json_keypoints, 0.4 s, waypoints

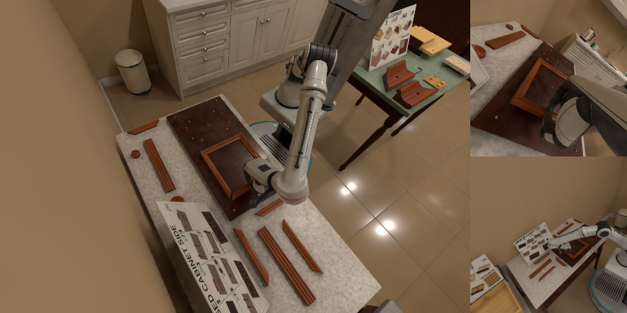R 582 258 55, 0 0 -100, -24 -97 0, 0, tips 24 50 155, 26 78 156, 9 64 88, -14 60 79, -31 60 72. Base. Camera 907 449 873, -38 -35 -86, -76 64 7
{"arm": {"points": [582.2, 258.0, 174.7, 584.4, 267.5, 54.7, 579.6, 248.1, 54.7], "thumb": [23.9, 49.7, 155.3], "index": [26.1, 77.8, 156.4], "middle": [9.3, 64.0, 88.4], "ring": [-14.0, 60.4, 79.4], "little": [-31.0, 59.8, 72.2]}, "base": [0.0, 0.0, 0.000]}

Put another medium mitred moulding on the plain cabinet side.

{"arm": {"points": [580.6, 251.5, 167.0, 584.0, 261.4, 47.1, 579.1, 242.0, 47.0], "thumb": [25.2, 59.2, 151.0], "index": [27.3, 70.5, 152.4], "middle": [9.3, 63.4, 88.7], "ring": [-14.2, 60.5, 79.5], "little": [-30.3, 59.4, 72.7]}}
